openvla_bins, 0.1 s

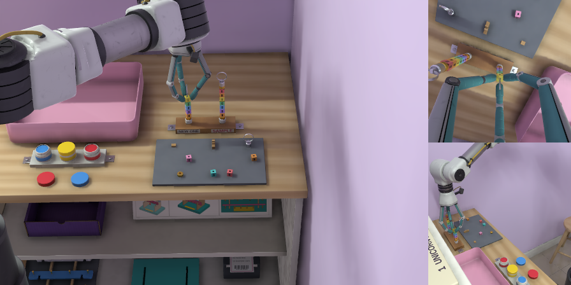R -72 -123 1854, 1 75 66, -99 -10 13, 12, tips 0 -13 199, 12 7 199, -10 5 199. Base. Camera 1231, -2 -75 -66

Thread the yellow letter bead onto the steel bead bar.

128 128 128 128 128 128 19 128 127 128 128 129 128 128 128 128 128 128 128
